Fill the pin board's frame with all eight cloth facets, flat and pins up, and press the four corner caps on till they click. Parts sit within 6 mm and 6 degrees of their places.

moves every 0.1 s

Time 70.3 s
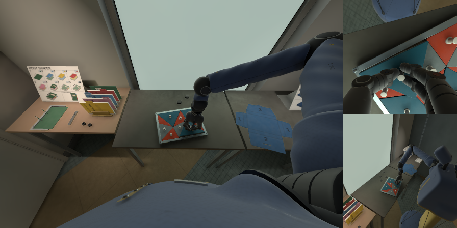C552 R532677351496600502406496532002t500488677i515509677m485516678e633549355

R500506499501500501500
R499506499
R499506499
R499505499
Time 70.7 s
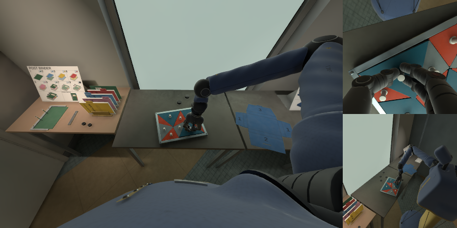C552 R532681351496600503406495532002t500488677i515509677m485516678e634552355

R499504499
R499503499
R499502499t500502500m500496499
Rt500501500m500499500
R499501499t500499500i500501500m500501500
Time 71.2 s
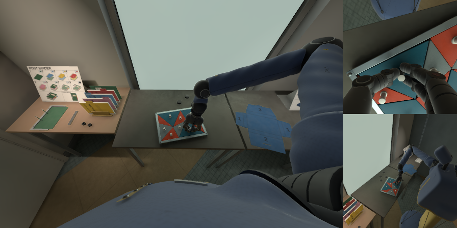C552 R532682351496600503406495532002t500488677i515509677m485516679e633553355

Rt500497500i500503500m500502500
R499500499t500495500i500504500m500503500
Rt500494500i500505500m500504499
Rt500488501i500509501m500507500
Rt500487501i500509501m500503500
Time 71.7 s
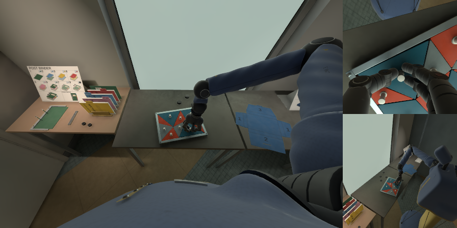C552 R531682351496600503406495532009t500485676i515513677m485520678e633553355

Rt500488501m500501500
R500499499t500489501i500505500m500501500
R500492499t500482501i500512500m500510500
R500484500t500478500i500514500m500513500
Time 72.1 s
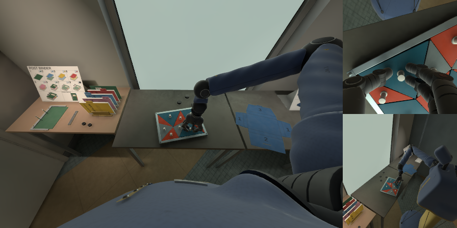C552 R532681351496600503406495532032t500469676i515523678m485524678e634553355

R500476504t500489500i500512500e506483495
R501473509t500500499
R504477524t500506500
R507486538500501499500
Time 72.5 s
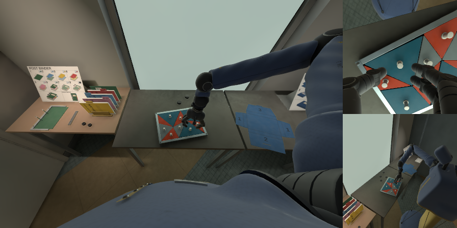C552 R533672356496600503406495532052t500460676i515535678m485535678e636546353

R510493551499502499500e504493496
R511497558499503499500e500494499
R512498560499503499500e498496501
R512498559500503498500e495498504
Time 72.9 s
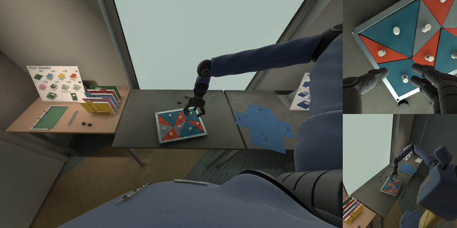C552 R537670376497600501407497535050t500463676i515535678m485535678e636542353

R512499559500503498500e490499507
R511499559e486499509
R511501557500502499500e485501510
R510505552501502499500e483504511
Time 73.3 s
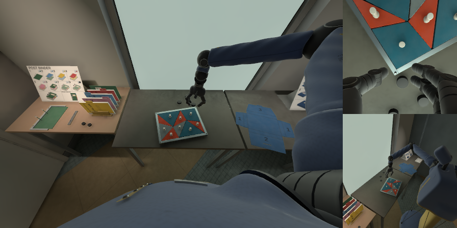C553 R542670402499600500408499539050t500463676i515535678m485535678e630541356

R508513540501501499500
R506518527
R503516514
R500511505
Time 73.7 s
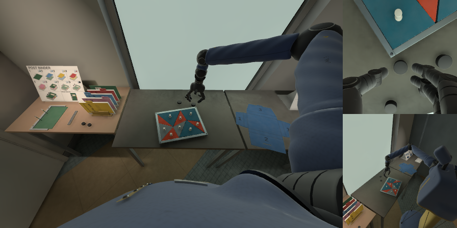C553 R546676418499600499408500540050t500463676i515535678m485535678e625545360

R499506499
hold
R499498499
hold
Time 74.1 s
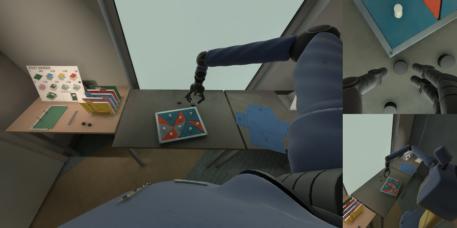C553 R546678418500600500408500540050t500463676i515535678m485535678e625546360

R499499499
R499503499
R499508499
R499513499
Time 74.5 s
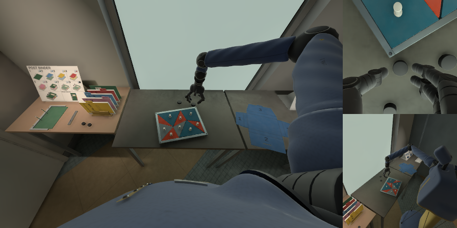C553 R546680419500600500408500540050t500463676i515535678m485535678e625547360

R499515499
R500513499
R500509499t500503500i500496500m500495499
R499503499t500504500i500495500m500494499e498502502
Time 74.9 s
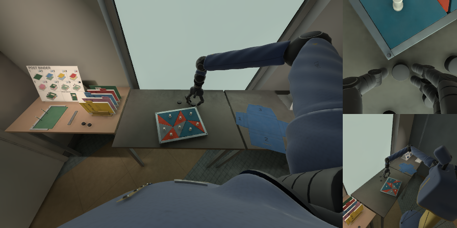C553 R546686419500600500408500540049t500463676i515535678m485535678e624551361

Rt500504500i500495500
Rt500504500i500495500m500496500
Rt500504500i500495500m500496500
Rt500504500i500495500m500496500
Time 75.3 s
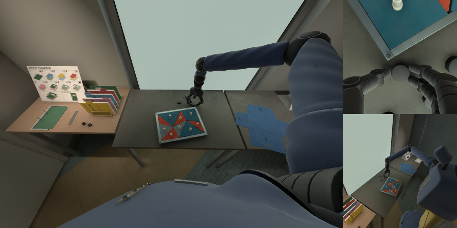C553 R546687419500600500408500540038t500468676i515529678m485529678e624550361

Rt500504500i500495500m500496500
Rt500499500i500495500m500501500
Rt500502500i500498500m500499500
Rt500505499i500497499m500497499
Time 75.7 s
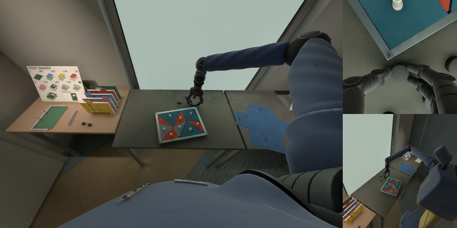C553 R546687419499600500408500540036t500469677i515526679m485527678e624550361

R499498499t500507498
R499490499t500505499i500498499
R499481499i500497498
R499471498500501500500t500504499
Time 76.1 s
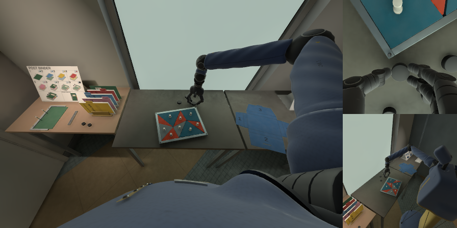C553 R546683418500600500408500540034t500470676i515526678m485527678e625549360

R500467494500504500500t500506498i500495498m500496499
R502470485500517500500i500495499e512489492
R503479476500530500500m500495499e515495490
R503496472500531500500t500507498i500494499m500494499
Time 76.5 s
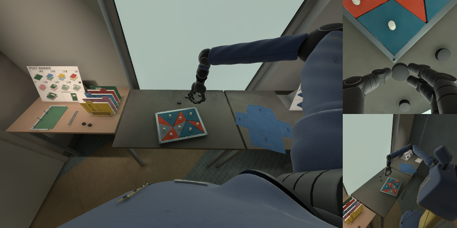C552 R547672412499600501424499565033t500471676i515526678m485527678e630544357

R503510474499524500500
R502516484499513500500
R500513494
R499507498
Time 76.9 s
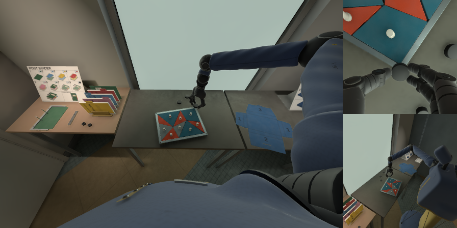C553 R548678406499600500436500577033t500471676i515526678m485526678e633549355

hold
hold
hold
Rt500509498i500493498m500493498
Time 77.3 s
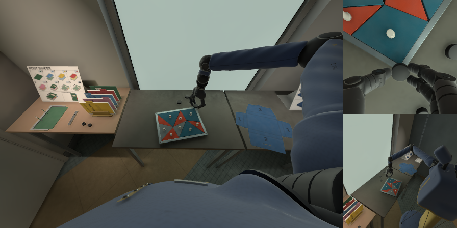C553 R548678406499600500436499577033t500471676i515526678m485526678e633549355

R499501500t500511497i500491498m500492498
R499503501
R499503500t500511497m500491498
R500503500
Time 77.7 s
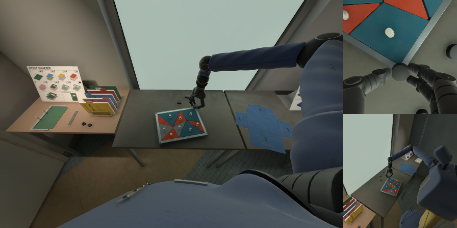C553 R548680407499600500436500576032t500471676i515526678m485526678e633550355

R500503499
R499503499
R499504499
R499504499
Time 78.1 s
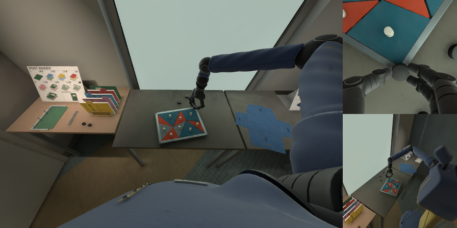C553 R548682407499600500436499576032t500471676i515526678m485526678e633551355

R500503499
R500504498
hold
R500503499
hold
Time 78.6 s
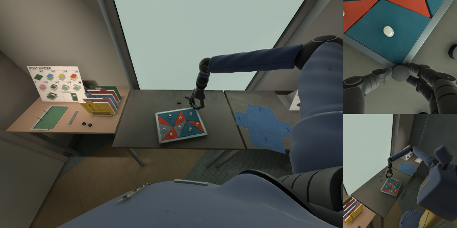C552 R548682407499600500436499576032t500471676i515525678m485526678e633552356

hold
R499500498t500510497i500492498m500493498
R499498498t500505499i500496499m500497499
Rt500499500i500501500m500501500
Rt500498500i500502500m500502500
Rt500497500i500503500m500503500
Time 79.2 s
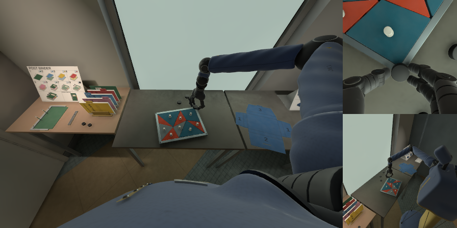C553 R548682407499600500436499577035t500469676i515527678m485527678e633552355

Rt500496500i500504500m500504500
Rt500493500i500508500m500508500
Rt500496500
Rm500504500
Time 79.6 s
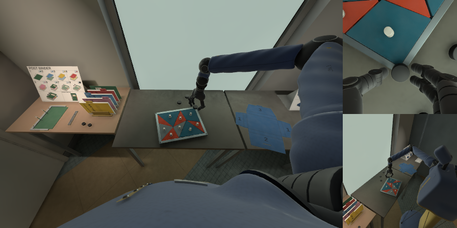C553 R548682407499600500436499576048t500463677i515534678m485534678e633552355

hold
R499494499
R499487499
R498480501
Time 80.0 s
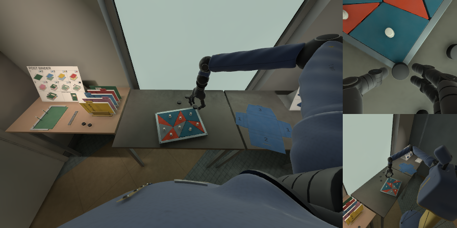C553 R548679407499600500436499577050t500463677i515536678m485535678e633551355

R497474505500499500500e498484501
R493475515500493499500
R488481528500482499500
R483489539500472500500e468486519
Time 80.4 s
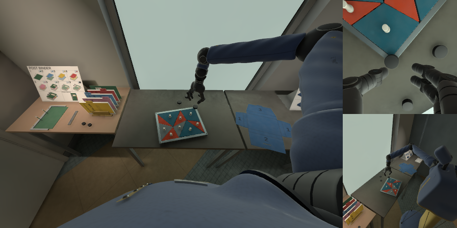C552 R544670416500600500423500564050t500463677i515536678m485535678e629544358

R482495546500464500500e460484522
R481498549501460500500e455489523
R481503548501462500500e454497522
R483508542501471500500e458504519
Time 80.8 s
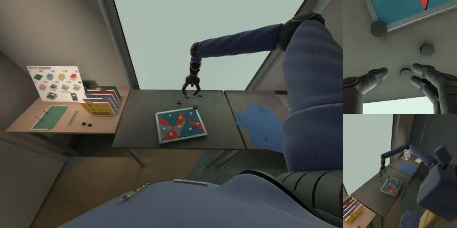C553 R537671434499600499402499520050t500463677i515536678m485535678e611539367

R488515531501485500500e465510515
R492518519501495500500e477516510
R496514508
R499509501
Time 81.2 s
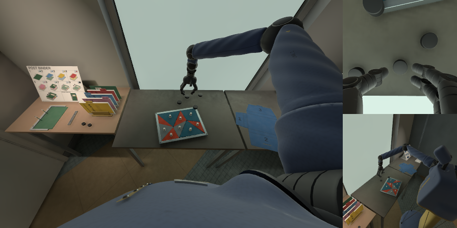C553 R534678443499600499400499506050t500463677i515536678m485535678e601543371

hold
hold
hold
R499499499
hold
